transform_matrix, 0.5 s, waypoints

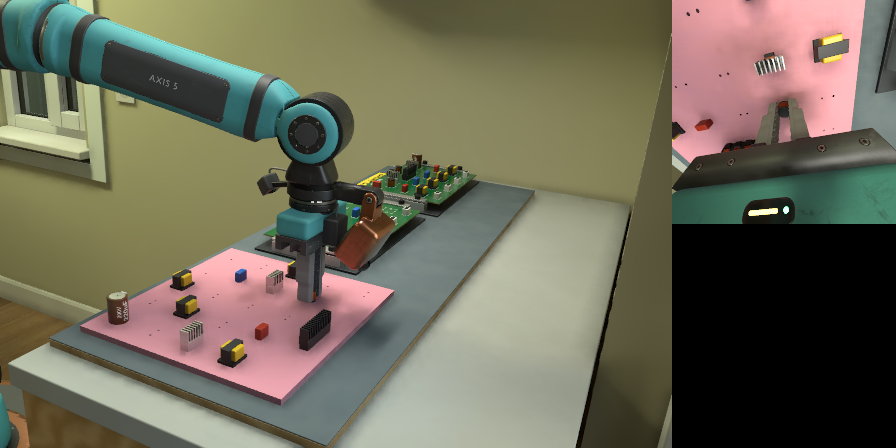R 707 60 36, 0 0 -100, 15 99 0, 15. Camera 975 -674 409, -29 90 -33, 95 32 5
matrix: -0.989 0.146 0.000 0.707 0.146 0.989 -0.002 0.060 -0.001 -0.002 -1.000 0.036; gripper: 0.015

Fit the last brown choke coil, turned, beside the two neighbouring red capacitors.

matrix: -0.991 0.133 -0.002 0.707 0.133 0.991 0.004 0.062 0.003 0.004 -1.000 0.060; gripper: 0.000
